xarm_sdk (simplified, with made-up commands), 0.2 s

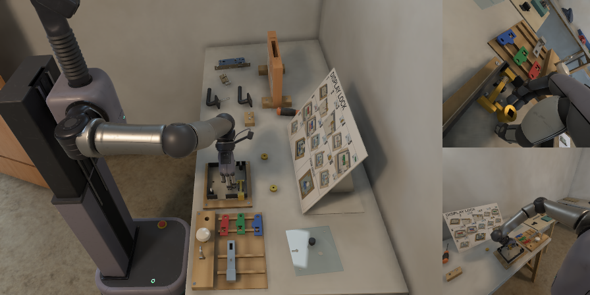R 462 -75 836, 3 -2 -100, -3 -100 2, 28, tips 12 19 104, 20 59 105, 6 60 105, -9 34 55. Base. Camera 525 -853 1778, -8 71 -70, 100 2 -9
arm.set_servo_cartesian([462.0, -74.5, 835.5, 178.7, -1.8, -1.9])
arm.set_gripper_position(292)
arm.move_thumb(12.1, 19.1, 104.0)
arm.move_index(19.7, 59.1, 105.1)
arm.move_middle(5.6, 59.6, 105.0)
arm.move_ring(-8.6, 33.8, 54.6)
base.move(0.0, 0.0, 0.0)

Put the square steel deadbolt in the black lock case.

arm.set_servo_cartesian([462.4, -74.8, 840.1, 178.7, -1.8, -1.8])
arm.set_gripper_position(290)
arm.move_thumb(12.2, 18.9, 104.1)
arm.move_index(19.7, 59.0, 105.0)
arm.move_middle(5.7, 59.7, 104.9)
arm.move_ring(-8.6, 33.5, 54.9)
